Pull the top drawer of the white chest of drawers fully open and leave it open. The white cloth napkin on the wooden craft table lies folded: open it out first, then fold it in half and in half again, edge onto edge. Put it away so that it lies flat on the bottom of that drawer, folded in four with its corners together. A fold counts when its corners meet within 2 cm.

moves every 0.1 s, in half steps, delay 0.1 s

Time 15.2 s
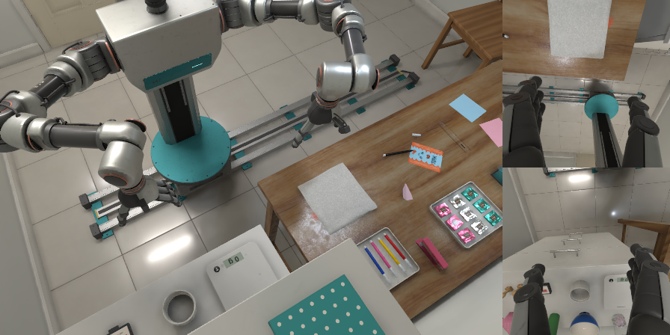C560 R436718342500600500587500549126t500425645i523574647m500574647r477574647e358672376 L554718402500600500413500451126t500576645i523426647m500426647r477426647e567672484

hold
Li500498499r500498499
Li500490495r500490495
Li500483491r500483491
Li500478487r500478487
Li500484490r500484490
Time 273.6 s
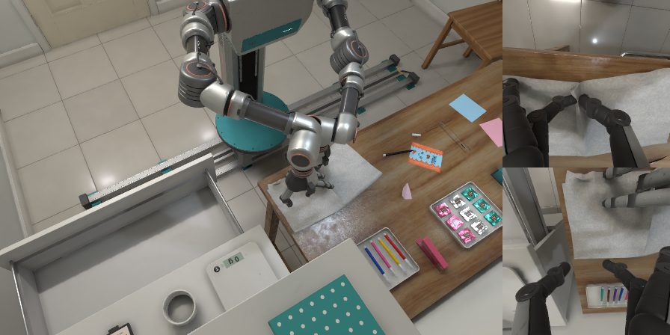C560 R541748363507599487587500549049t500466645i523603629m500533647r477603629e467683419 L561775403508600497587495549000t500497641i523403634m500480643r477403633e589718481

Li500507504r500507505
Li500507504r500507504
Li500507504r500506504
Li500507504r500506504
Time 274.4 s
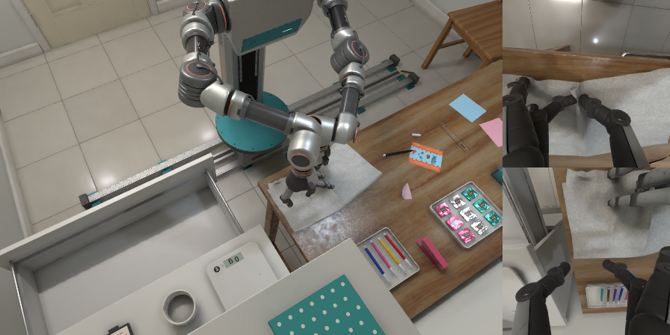C560 R542748363507599488587500549049t500466645i523603629m500533647r477603629e468684419 L561775403506600495587497549000t500497641i523414641m500480643r477417643e591719482

R576532517501500504500 L506494501475506517500i500506503r500501500
R582538518501500504500 L504492501473506516500r500498499
R584540519501500504500 L502492500473504518500r500499499
R582540518501500504500e600532527 L504494501475504519500r500501500
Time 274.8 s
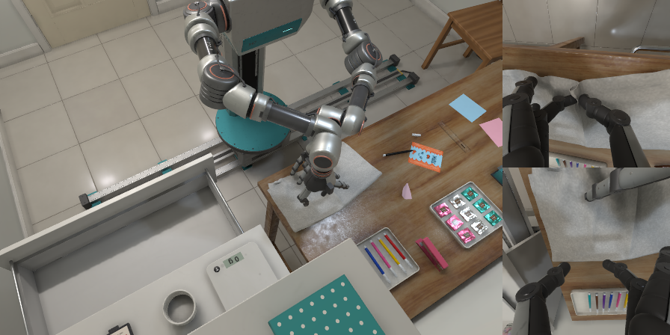C560 R557755367504599489587502549049t500466645i523603629m500533647r477603629e484688421 L562773403495597477588515545000t500497641i523421645m500480643r477418644e606727487

R576536517501500504500 L504494501475506519500r500499499
R566530514 L503494503480504514500r500501500
R555526511500500502500 L501498502490502506500r500503501
R545520509500500502500 Lr500504502
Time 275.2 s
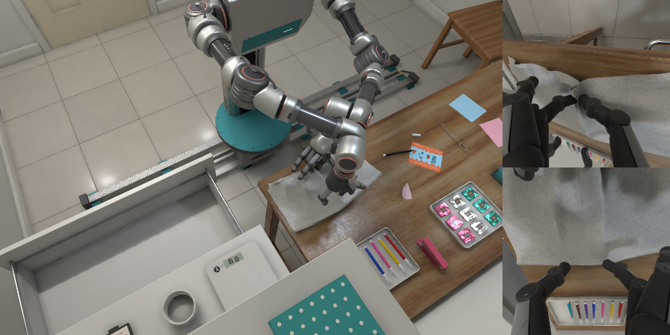C560 R574763370501600490587504549049t500466645i523603629m500533647r477603629e505696428 L562772403483590460587533537000t500497641i523422645m500480643r477417643e617735494

R537516507500500502500 Lr500504502
R523512506 L500500500
R511506505
hold
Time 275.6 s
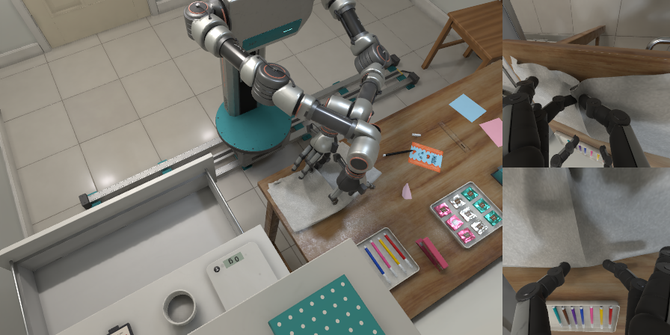C560 R581767373499600491587505549049t500466645i523603629m500533647r477603629e520703437 L562772403482590459587534537000t500497641i523422645m500480643r477421645e617735495

hold
hold
R500500498
R491496494t500505500m500495500
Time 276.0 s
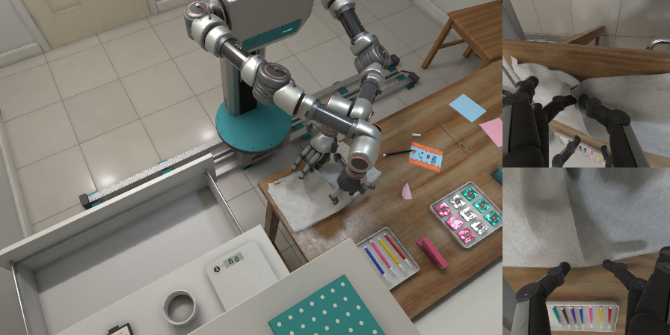C560 R582767373500600490587505549049t500466645i523603629m500533647r477603629e520703438 L562772403482590459587534537000t500497641i523422645m500480643r477422645e617735495

R475486486
R455482474501500496500t500505500m500495500
R440482467504500493500t500505500m500494500e417466453
R431486464505500487500t500505500m500494500e409470453 L498500500505498497500e487496493
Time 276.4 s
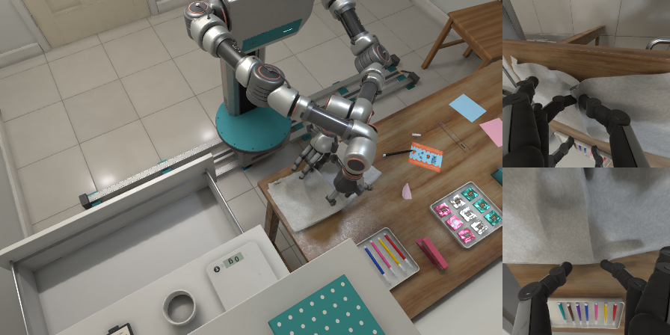C560 R577764369500600490587505549042t500470645i523603629m500529647r477603629e512700432 L562772403482590459587534537000t500497641i523422645m500480643r477422645e617735495

R429490464506498483500t500504499m500494498r500499501e404480456 L498502500517496490500
R431496464508498483500t500516495i500497503m500476491r500495504e416496467 L497502497525496483500
R437494464506498485500t500504499i500499500m500494498r500499501e428496476 L497498497527496482500
R446496470505498487500t500514496i500497502m500481494r500496503 L496500499527494484500
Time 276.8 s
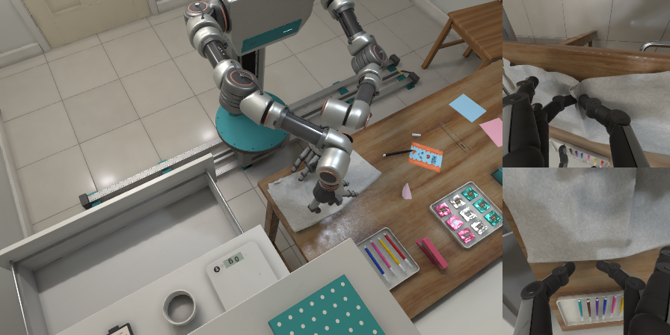C560 R562762361511599495587493550026t500475644i523602629m500520645r477602630e493696423 L562772402489594469588524542000t500497641i523422645m500480643r477422645e612731490

R454496476505498487500t500495502i500502498m500511504r500502498 L498500500525494483500
R462498480505500489500m500511504 L498500500525496481500
R469500482502500492500 L497500497527496482500
R480498489501500494500 L496502499520496486500
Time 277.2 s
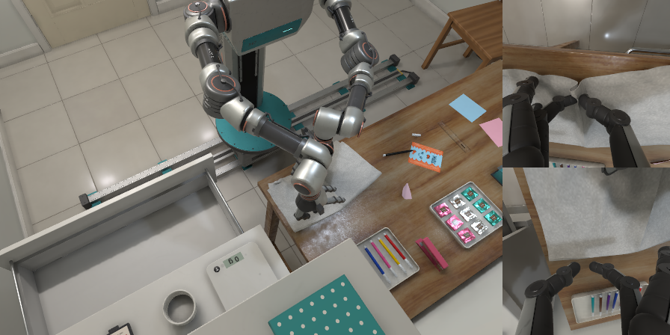C560 R552761356520598499585483550018t500480644i523602629m500516645r477601630e482696419 L562772403502599488588504548000t500497641i523422645m500480643r477422645e598722484

R491498496 L498508501
L502512500
L502514500500500500500
L502514500
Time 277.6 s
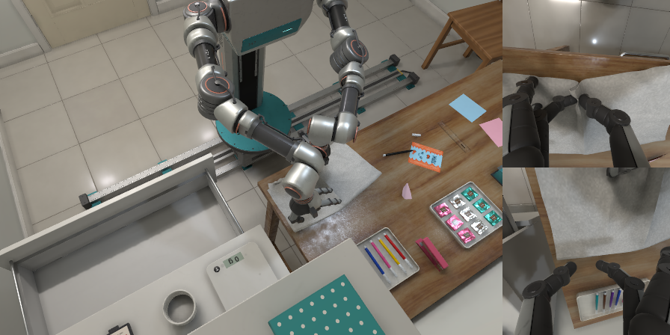C560 R549761354523597499584480550029t500476645i523603629m500523647r477602629e479697419 L561773403507600497587495549000t500497641i523421645m500480643r477422645e589718481

hold
hold
hold
hold
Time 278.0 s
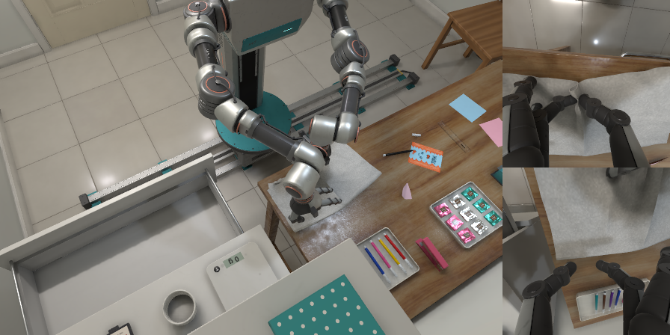C560 R549761354523597499584480550029t500476645i523603629m500523647r477602629e479697419 L561774403506600497587496549000t500497641i523420644m500480643r477422645e590718481

Lt500476482i500500501m500540477r500498499
Lt500495495i500492496m500525491r500489494
Lt500519502i500484490m500504501r500484491
Lt500528503m500495503r500479486
Lt500530503i500485489m500492504r500484488
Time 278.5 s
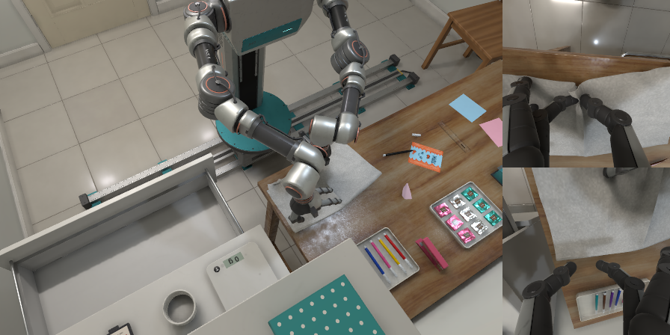C560 R549761354523597499584481550029t500476645i523603629m500523647r477602629e479697419 L561774403506600497587496549000t500501642i523413640m500483643r477413641e590719481

Lt500528502i500490492m500488504r500491493
Lt500522501m500488504r500495496
L500508498t500515500m500487504
Lt500504500m500494503
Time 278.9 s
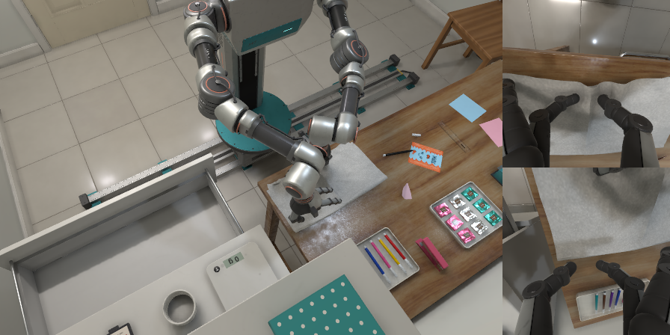C560 R549761354523597499584481550029t500476645i523603629m500523647r477602629e479697419 L561774403507600497587495549030t500530644i523398630m500482644r477398630e589718481

Lt500485497i500503503m500511497r500502501
Lt500469492i500505504m500530486r500504503
Lt500459484i500506505m500543472r500506505
Lt500468486i500506505m500534477r500506505
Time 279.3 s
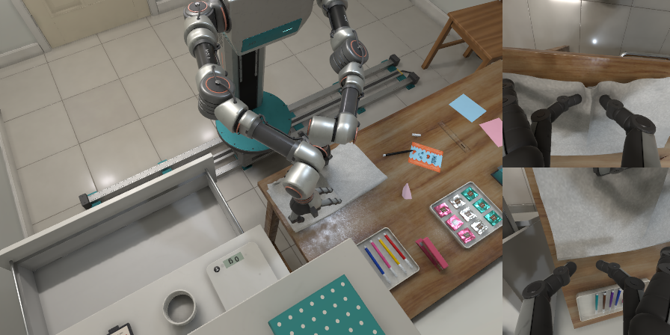C560 R549761354523597499584480550029t500476645i523603629m500523647r477602629e479697419 L561775403508600497587495549016t500525643i523399631m500491642r477401633e589718481

Lt500480492i500506505m500520489r500506504
Lt500486496i500507505m500514495r500506504
Lt500491498i500507505m500507499r500506504
Lt500496500i500507504m500500502r500507504
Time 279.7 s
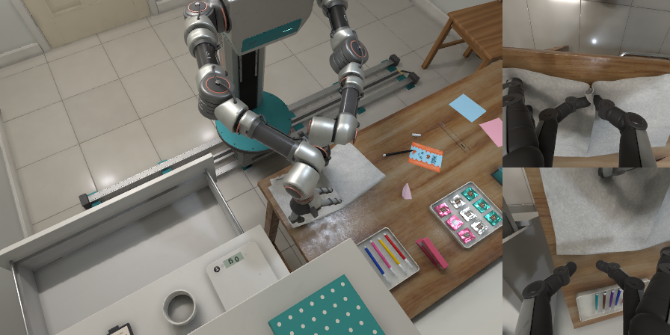C560 R549761354523597499584480550029t500476645i523603629m500523647r477602629e479697419 L561775403508600497587494549000t500515642i523407637m500500639r477410639e589718481

Lt500498500i500507504m500497503r500505503
Lt500499501i500507504m500495504r500502501
Li500507504
Lt500500501i500505503m500496502r500499499
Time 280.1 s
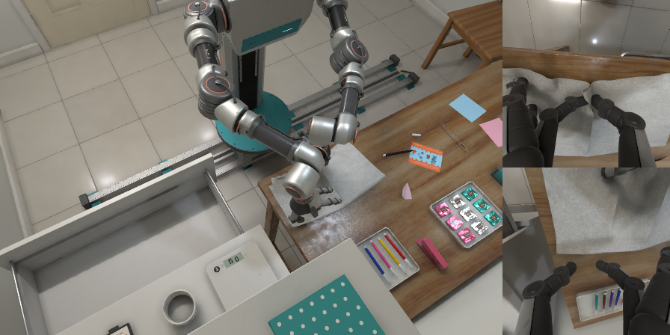C560 R549761354523597499584480550029t500476645i523603629m500523647r477602629e479697419 L561775403507600497587495549001t500515643i523411639m500497642r477415642e589718481

Lt500501501i500502501m500497502r500497498
Li500499499r500496497
Li500497498m500497501r500495496
L500506500t500502501i500496497m500497501r500495496
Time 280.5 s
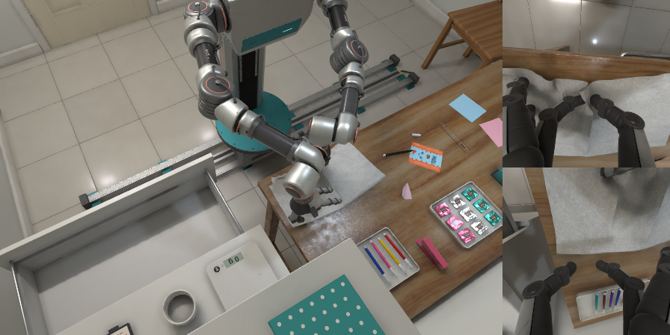C560 R549761354523597499584480550029t500476645i523603629m500523647r477602629e479697419 L561774403507600497587495549003t500515643i523412639m500494644r477412640e589718481

L500498500t500506502i500494496m500491503r500493496
L500492500t500514502i500491494m500481503r500491494
L500492500t500518501i500491493m500476502r500490493
L500496500t500515500i500492494m500479500
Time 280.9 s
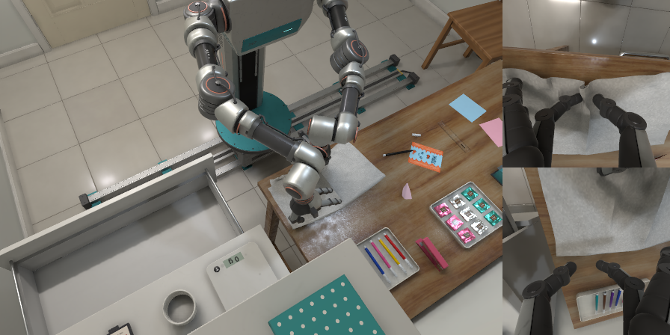C560 R549761354523597499584480550029t500476645i523603629m500523647r477602629e479697419 L561773403508600497587495549021t500522645i523403634m500483647r477403634e589718481

Lt500510500
L500496500m500494500r500497497
L501478502500500502500m500498500
L505460505496500507500r500499499
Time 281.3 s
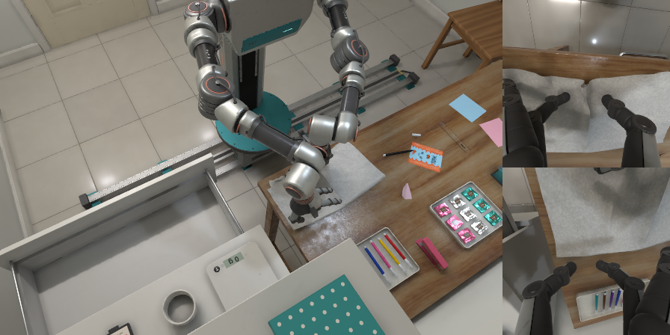C560 R549761354523597499584480550029t500476645i523603629m500523647r477602629e479697419 L561772403508600497587495549049t500534645i523399630m500467646r477398630e589717481

L508462510492500515500
L505476514491502520500i500499499
L505488514490502522500
L503490513488502522500
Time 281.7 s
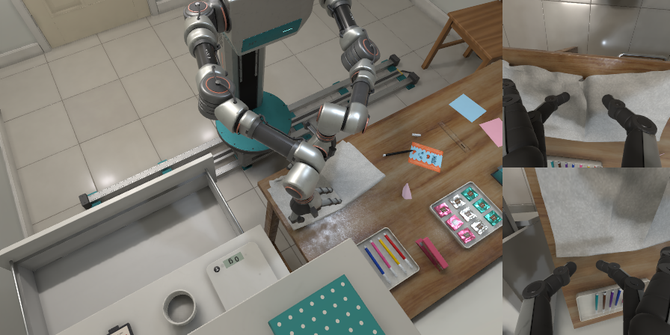C560 R549761354523597499584480550029t500476645i523603629m500523647r477602629e479697419 L562765405496600491587508548050t500534645i523398630m500467646r477397629e599719483

L503492513489502520500
L503494511491500518500i500498498
L504496509494500517500
L502496507495500513500
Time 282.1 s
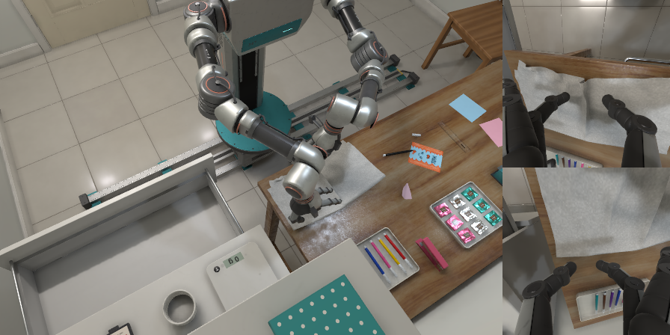C560 R549761354523597499584480550029t500476645i523603629m500523647r477602629e479697419 L563763408482597483585524547050t500534645i523399631m500467646r477397629e610725488

hold
hold
hold
hold
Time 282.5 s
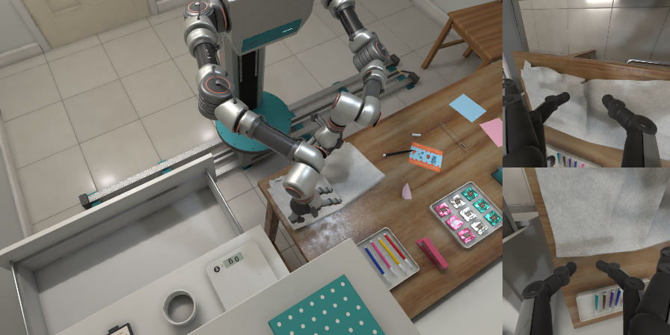C560 R549761354523597499584480550029t500476645i523603629m500523647r477602629e479697419 L563763408478596481584528546050t500534645i523399631m500467646r477397629e613728490

R498520501
R495536503
R493538502
R496532499e500506500
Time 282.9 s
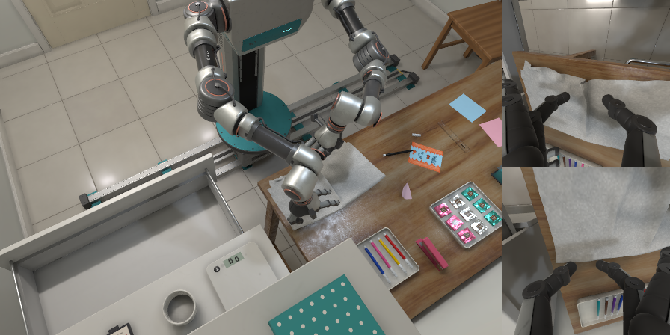C560 R549766355523597499584480550029t500476645i523603629m500523647r477602629e478699419 L563763408478596481584528546050t500534645i523399631m500467646r477397629e613728490

R501526496e510508502
R504518493
R504512491
R507506489
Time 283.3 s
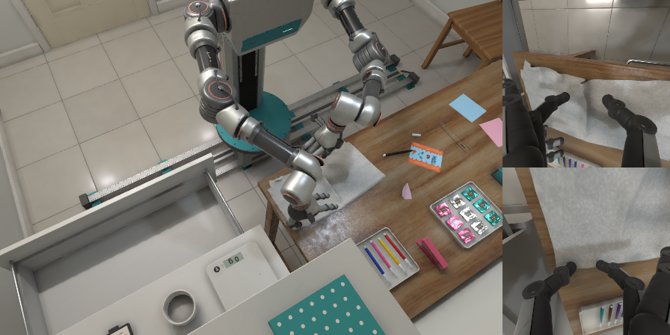C560 R549771353523597499585480550029t500476645i523603629m500523647r477602629e480701419 L563763408478596481584528546050t500534645i523399631m500467646r477397629e613728490

R507504489
R507504489
R507504489
R505502489
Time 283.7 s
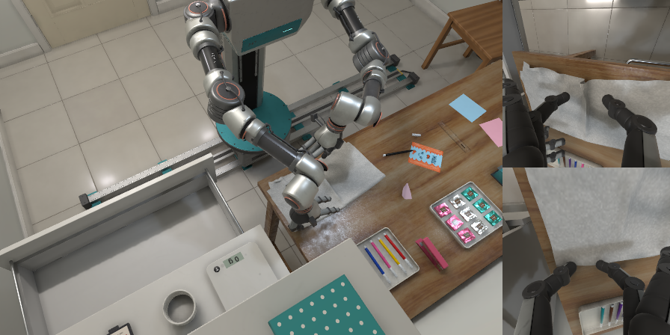C560 R550772351523597499584480550029t500476645i523603629m500523647r477602629e486704420 L563763408478596481584528546050t500534645i523399631m500467646r477397629e613728490

R504502491
R506502493
hold
hold
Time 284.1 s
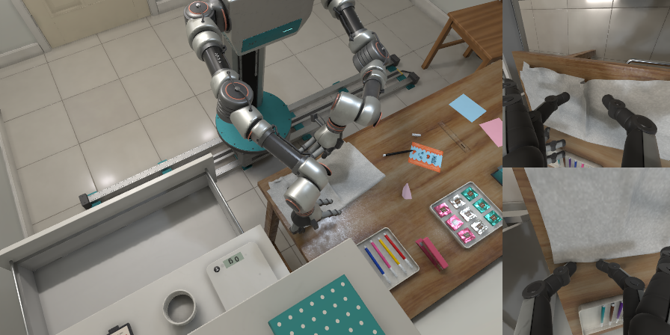C560 R551772350523597499584480550029t500476645i523603629m500523647r477602629e492706422 L563763408478596482584528546050t500534645i523399631m500467646r477397629e613728490

hold
hold
hold
R497482503 L512500509
R493464513501498502500 L522500518502500499500
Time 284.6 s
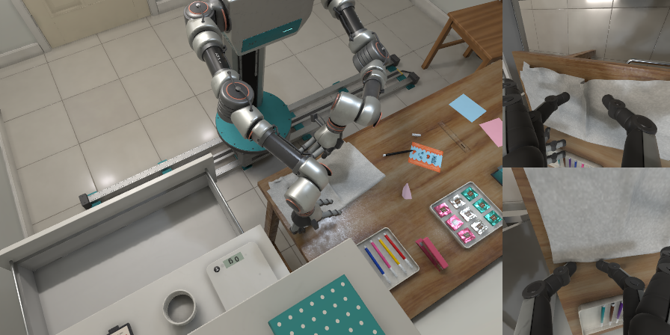C560 R551772349523597499584480550029t500476645i523603629m500523647r477602629e492706422 L563763408478596481584528546050t500534645i523399631m500467646r477397629e613728490

R481464536503498503500 L531500524503500495500
R469478560506498501500e392458477 L536500528503500495500
R459490572508498502500e394460486 L540500530503500495500
R458494576509498504500e408468496 L542500531503500495500
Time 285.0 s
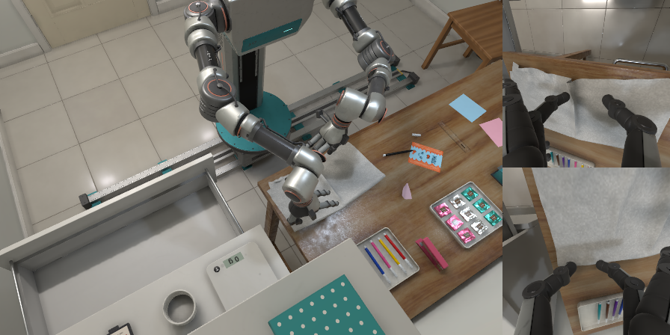C560 R547766357521598501584481551029t500476645i523603629m500523647r477602629e477698418 L569763413480597483585525547050t500534645i523399631m500467646r477397629e619729493

R460496577509498504500e419474501 L542504529503500495500
R461498573508498502500 L539506526503500495500
R463500565508498502500 L534510523
R467502558507498504500 L527512517503500497500
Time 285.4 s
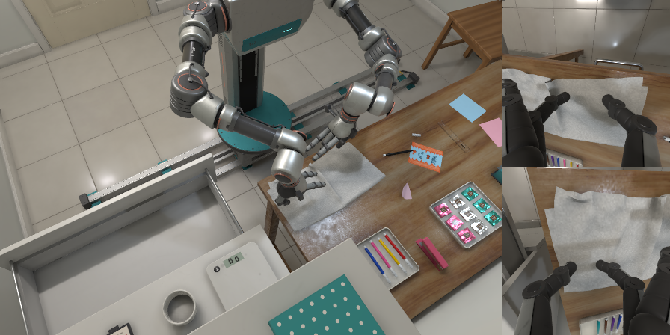C560 R538765373519598506584481551029t500476645i523603629m500523647r477602629e458692418 L578764420484598485586521547050t500534645i523399631m500467646r477397629e626730498

R473510551505498503500 L523516514
R480516540504498501500 L518518511
R485518529e479500503 L515518508
R489520520 L511516505
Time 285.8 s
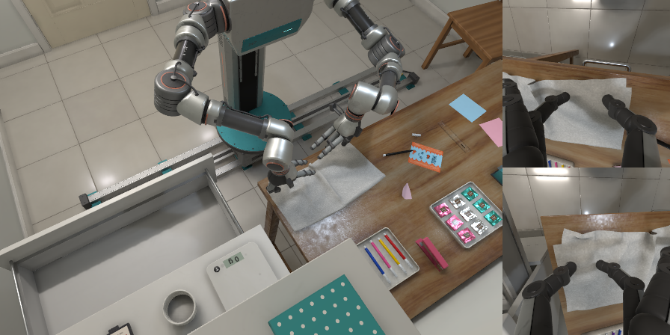C560 R532767384517598509584481551029t500476645i523603629m500523647r477602629e448692419 L583767423486598486586519547050t500534645i523399631m500467646r477397629e630732502

R495518511 L506516501
R497518503 L502516500
R498516500 L500516500
R500516500 L500516500
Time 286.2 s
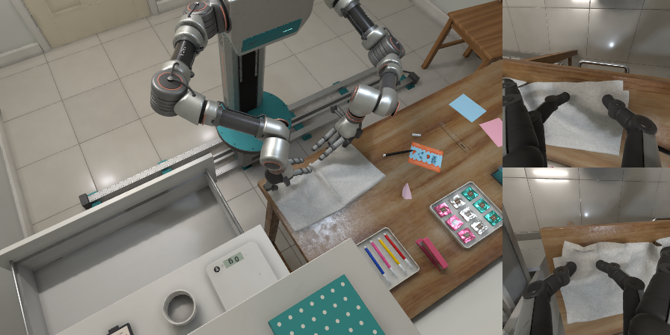C560 R530771387517598510584480551029t500476645i523603629m500523647r477602629e446693419 L584771424486598486586519547050t500534645i523399631m500467646r477397629e631733503

L500510500
hold
L506506501
L511504505
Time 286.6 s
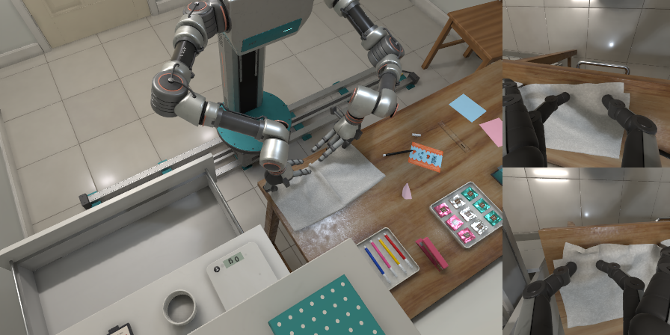C560 R530773387517598510584481551029t500476644i523603629m500523647r477602629e446694419 L585772424486598486586519547049t500534645i523399631m500467646r477397629e631734503

Rt500498501 L517504506t500502500
L517504504t500503501
L516504504t500504501
L515504506
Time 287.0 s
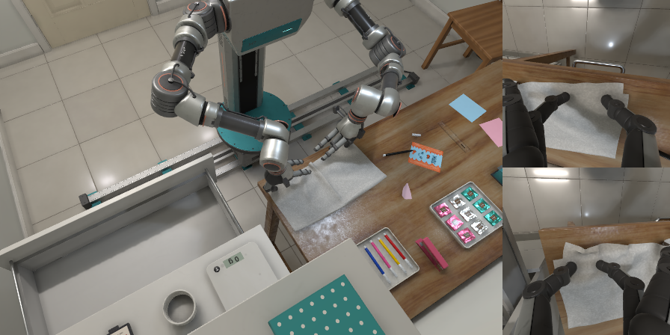C560 R530773387517598510584481551029t500476644i523603629m500523647r477602629e446694419 L587772425486598486586519547048t500532644i523399631m500467646r477397629e633734505

Rt500498501 L517504506t500505501
L516504504
L510504502t500505501
Rt500497501 Lt500506501
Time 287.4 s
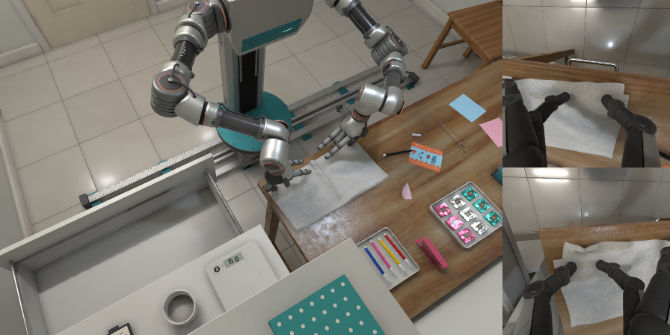C560 R530772387517598510584481551029t500476645i523603629m500523647r477602629e446694419 L591772426486598486586519547048t500533645i523399631m500467646r477397629e635734507

hold
hold
L505506497t500506501
L510506494
L512504493t500507501
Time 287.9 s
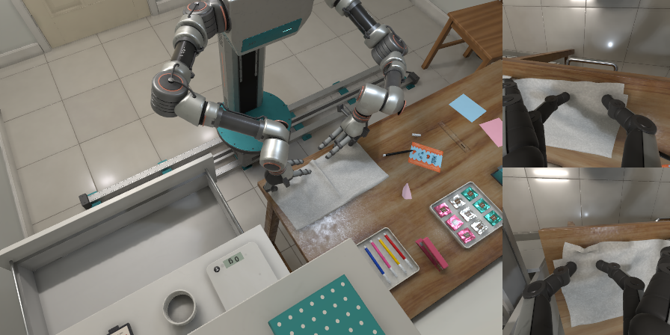C560 R530772387517598510584481551029t500476645i523603629m500523647r477602629e446694419 L591772426486598486586519547049t500533645i523399631m500467646r477397629e635734507

L512504493
L512506493
L510506494
Rt500496501 L510506494
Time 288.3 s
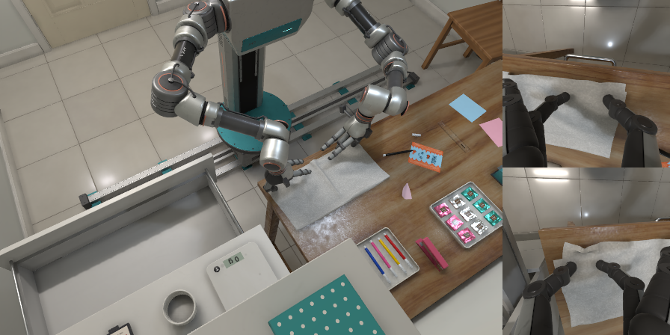C560 R530772387517598510584481551029t500476645i523603629m500523647r477602629e446694419 L593772425486598486586519547051t500535645i523399631m500467646r477397629e635734507

L512506493
hold
hold
Rt500496502
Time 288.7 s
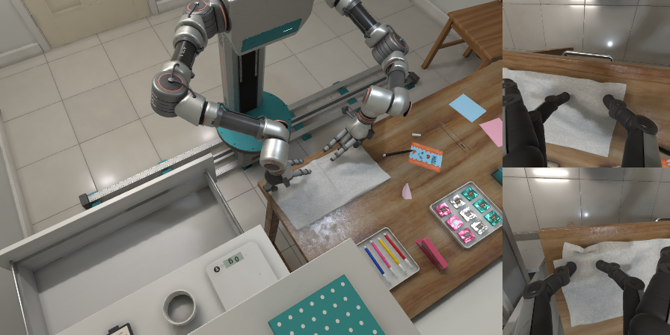C560 R530772387517598510584481551029t500476645i523603629m500523647r477602629e446694419 L595772424486598486586519547051t500535645i523399631m500467646r477397629e635733507

hold
R500506498 Lt500504500
R499506494t500496501
R499506489
R499506487 Lt500504501
R499506485
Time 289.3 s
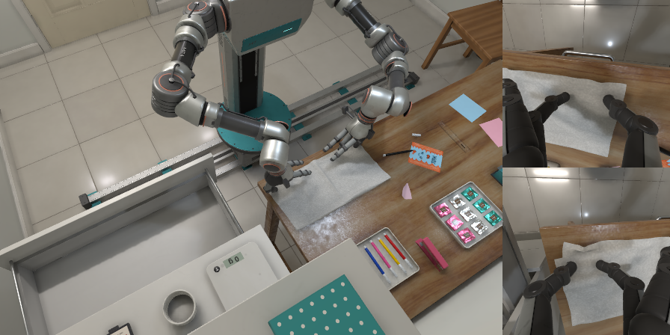C560 R530772386517598510584481551029t500476645i523603629m500523647r477602629e447694419 L595772424486598486586519547051t500536645i523399631m500467646r477397629e635733507

R501506486t500495501 Lt500503501
R501506488
R499506485
R499506485t500494501
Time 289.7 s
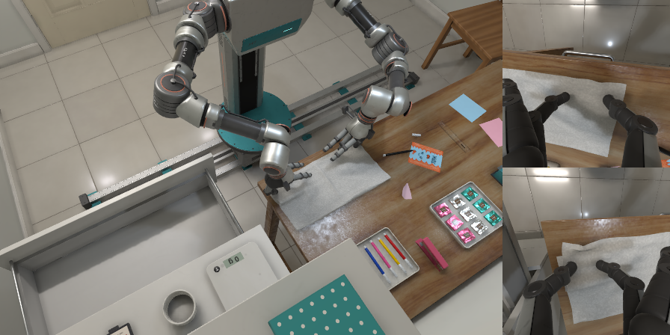C560 R530772384517598510584480551029t500476645i523603629m500523647r477602629e448694418 L595772424486598486586519547051t500535645i523399631m500467646r477397629e635733507

R499506485
R497506487 Lt500503501
R498506491
hold
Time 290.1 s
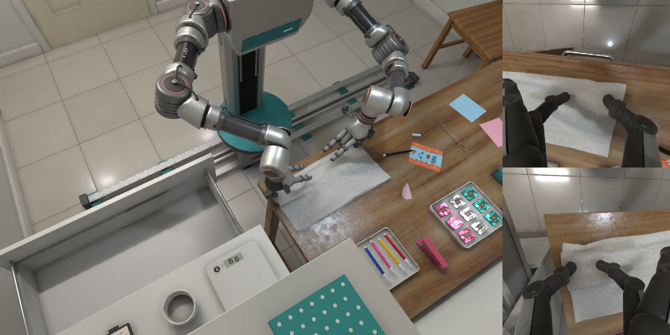C560 R530772381517598510584480551029t500476645i523603629m500523647r477602629e449695418 L595772424486598486586519547051t500535645i523399631m500467646r477397629e635733507

hold
R502482492 L495482497
R508462483t500494501e510478502 L485462494498500501500
R528460464497502497500t500499500e533482498 L456458485491502502500t500499500
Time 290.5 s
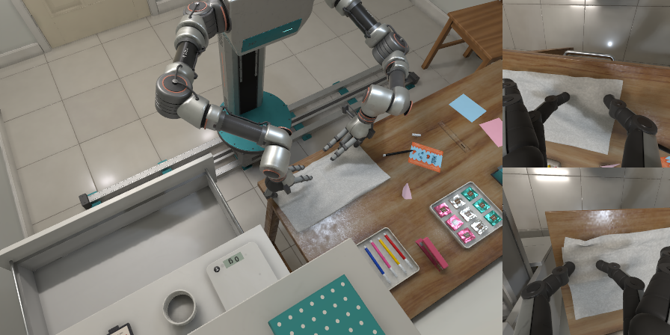C560 R531770380517598510584480551033t500472646i523603629m500523647r477602629e449694418 L594769424486598486586519547053t500537646i523399631m500467646r477397629e635733506

R543470443493504496500t500503499e559496496 L429468478485502501500t500498499e467498473
R547486433493504496500t500504499e569506494 L416480473484502498500
R545498435493504496500 L411488470484500500500t500498499
R541502444 L411488470484500500500
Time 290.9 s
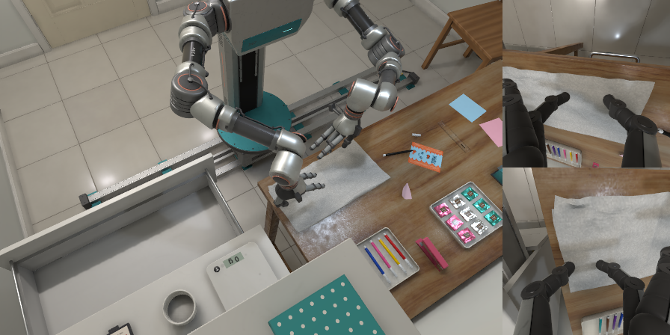C560 R540765368520598506584480550031t500474645i523603629m500523647r477602629e460693418 L579763418486596476587523544051t500535645i523399631m500467646r477397629e630731501

R532504452494502499500 L410488472484502500500
R524510463t500501500 L411490470485502501500
R517514473 L412494464487502501500
R508510483 L414498456487502501500
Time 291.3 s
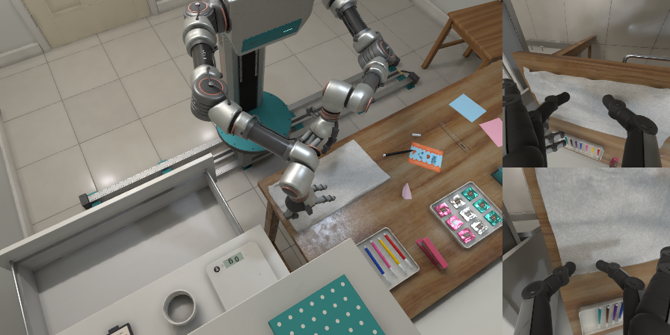C560 R546766359521598503585480549030t500475645i523603629m500523647r477602629e474697418 L560761411486593466587528541050t500535645i523399630m500467646r477397629e619731494

L419504453490500500500
L422508448
R500500500 L428512443
L435514445
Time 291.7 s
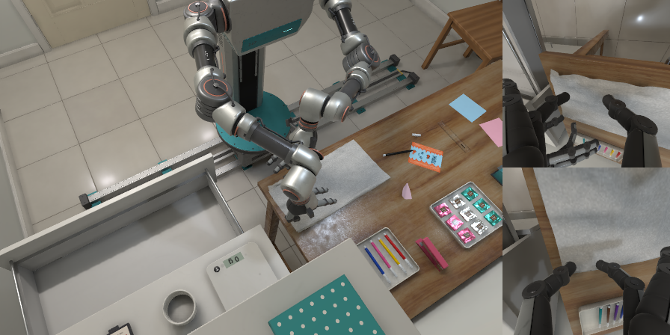C560 R547767357521598503585481549030t500475645i523603629m500523647r477602629e477699418 L544762401486591462587530539050t500535645i523399630m500467646r477397629e603728486

L443514447
L451512455498500501500
L460510463
L473506475
